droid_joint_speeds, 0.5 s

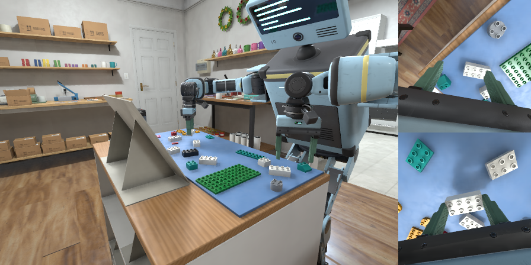R joints 109 78 -78 116 -93 91 -96, 438 -410 63, 0 -1 -100, 73 69 -1, 63. L joints 129 38 -97 117 -87 85 -69, 446 139 81, 0 0 -100, 53 -85 0, 78. Torso joints 316. Base. Camera 1013 414 304, -59 -77 -24, -79 61 -2

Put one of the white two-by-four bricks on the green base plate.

[0.11, -0.66, -0.07, -0.20, -0.05, 0.09, 0.88, 0.52, -0.01, 0.00, 0.00, 0.00, -0.01, 0.00, 0.00, 0.29, 0.003, 0.000, 0.000, 0.000]
